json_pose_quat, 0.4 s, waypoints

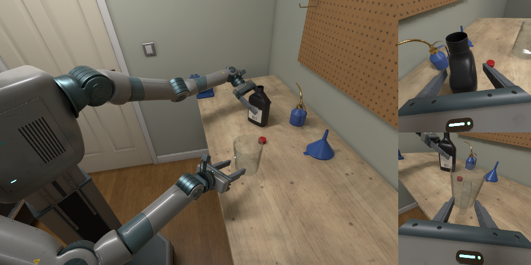R 469 491 79, 10 90 -42, 99 -11 0, 62. L 384 910 110, 85 -15 -50, -17 -99 0, 112. Camera 760 -1 718, -54 57 -62, 78 62 -11
{"right": {"position": [0.469, 0.491, 0.079], "rotation": [0.359, -0.628, -0.562, -0.401], "gripper": 0.062}, "left": {"position": [0.384, 0.910, 0.110], "rotation": [0.043, 0.864, -0.074, 0.496], "gripper": 0.112}}

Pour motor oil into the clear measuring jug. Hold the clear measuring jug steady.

{"right": {"position": [0.468, 0.492, 0.078], "rotation": [0.358, -0.630, -0.562, -0.398], "gripper": 0.022}, "left": {"position": [0.384, 0.910, 0.109], "rotation": [0.042, 0.864, -0.074, 0.496], "gripper": 0.072}}
